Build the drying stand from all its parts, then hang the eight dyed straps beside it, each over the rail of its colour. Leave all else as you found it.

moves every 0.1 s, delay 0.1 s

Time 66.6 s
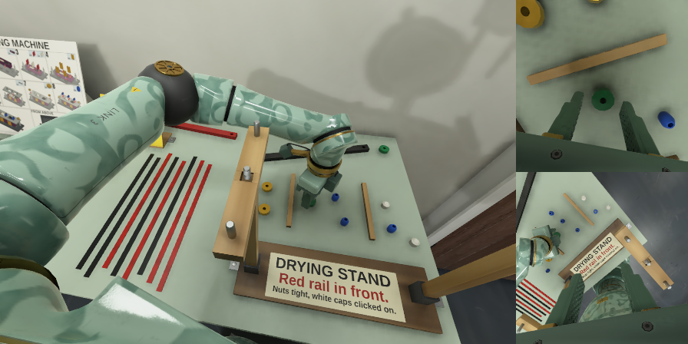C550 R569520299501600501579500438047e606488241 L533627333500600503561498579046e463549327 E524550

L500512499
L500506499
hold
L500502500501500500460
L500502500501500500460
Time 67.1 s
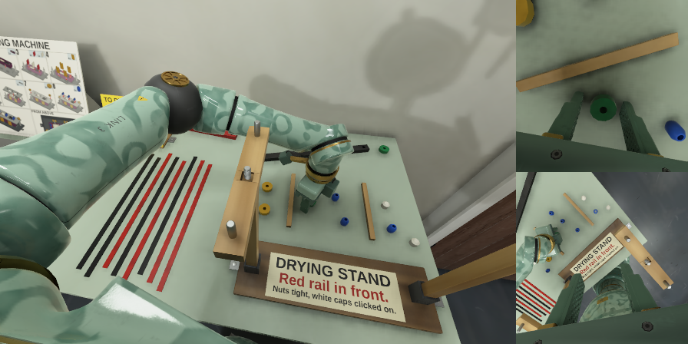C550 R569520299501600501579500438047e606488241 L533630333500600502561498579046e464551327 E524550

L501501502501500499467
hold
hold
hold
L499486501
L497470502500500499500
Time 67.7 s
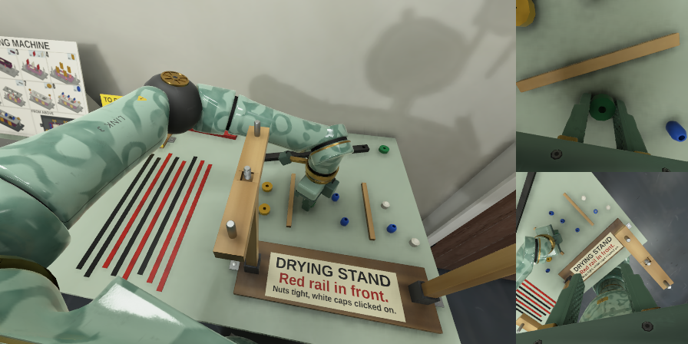C550 R569520299501600501579500438047e606488241 L532630333500600503561498579028e463550327 E524550

L493458500498500499500
L490453497496500499500
L489451492496500500500
L490452487497500500500
L490453481498500501500
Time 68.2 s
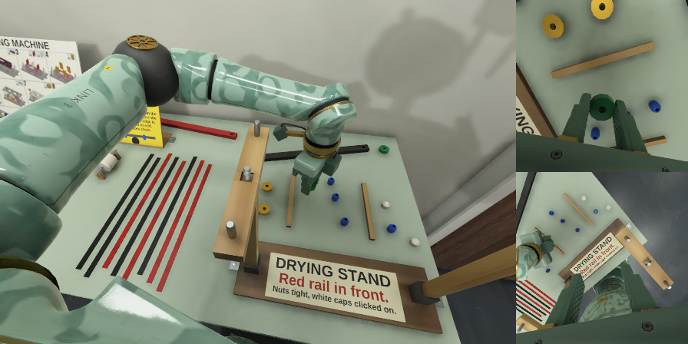C550 R569520299501600501579500438047e606488241 L528606331503600499561499579028e454536330 E524550

L490454478498500501500
L490455476
L490456474499500501500
L490457473
L489458473500500502500
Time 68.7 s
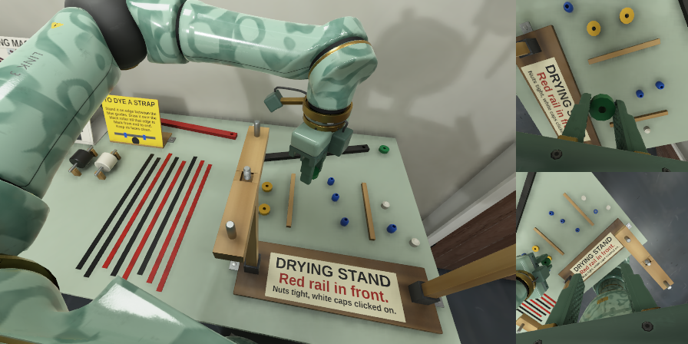C550 R569520299500600501579500438047e606488241 L523582318502600497561501580028e449522329 E524550

L487458473
L485458472500500501500
L484459472
L482460472501500501500
L481461472
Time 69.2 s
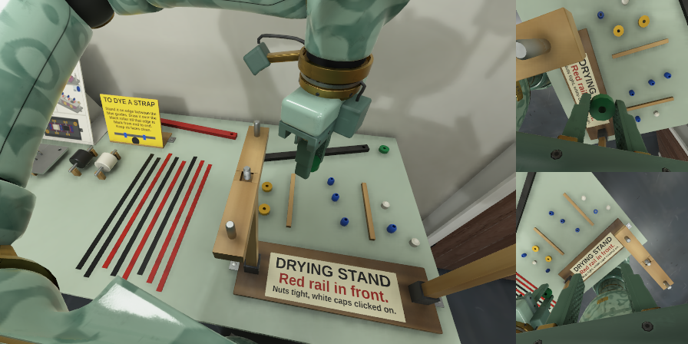C550 R569520299501600501579500438047e606488241 L516559304501600499561500580028e446508325 E524550

L479463471501500501500
L476465471
L473469472501500501500
L476482478
L482495485500500501500
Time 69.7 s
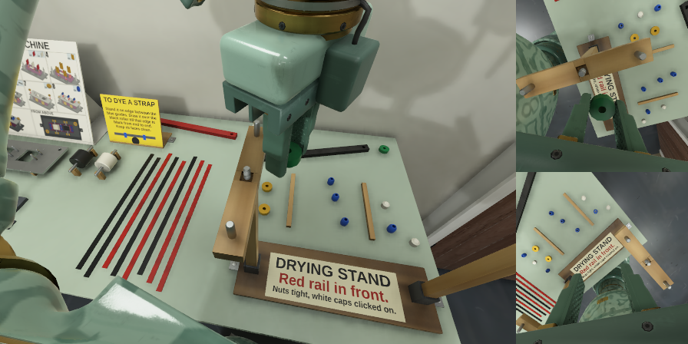C550 R569520299500600501579500438047e606488241 L504541289500600502561498579028e440499320 E524550

L491500492
hold
hold
hold
L491504507
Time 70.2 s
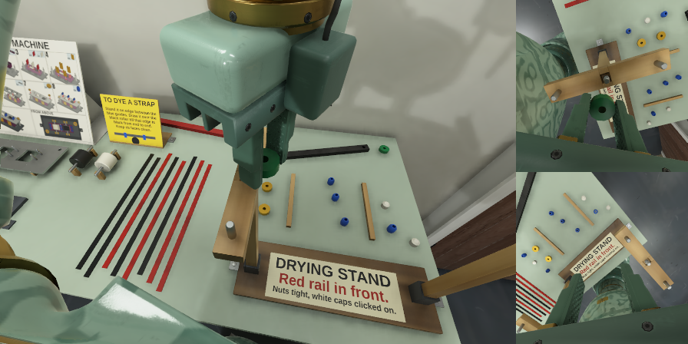C550 R569520299501600501579500438047e606488241 L501541286500600501561499579028e439499320 E524550

L484508513500500501500
L487508510
L495506503
L500505499
L501504499
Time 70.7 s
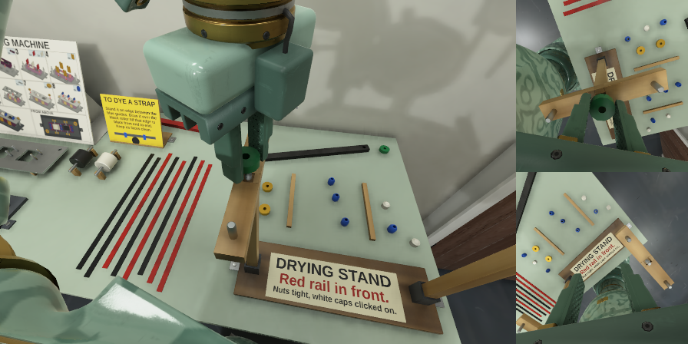C550 R569520299501600501579500438047e606488241 L496544289499600501561500579028e433502321 E524550

L500504500
L500505500
hold
L500500499
hold
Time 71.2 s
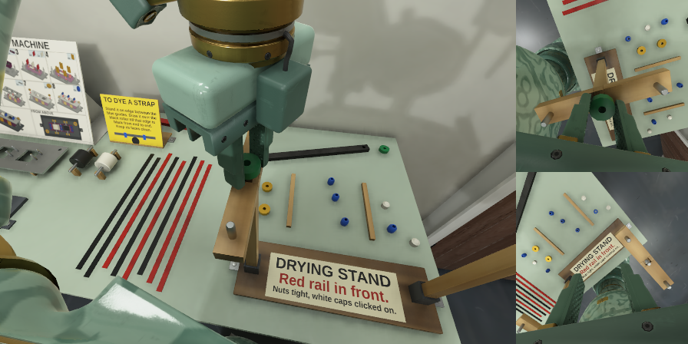C550 R569520299501600501579500438047e606488241 L496546289499600501561500579028e433503322 E524550

hold
L499503499500500499500
L499505499499504498500
L499504499499522499500
L499502499499542500500e498498498
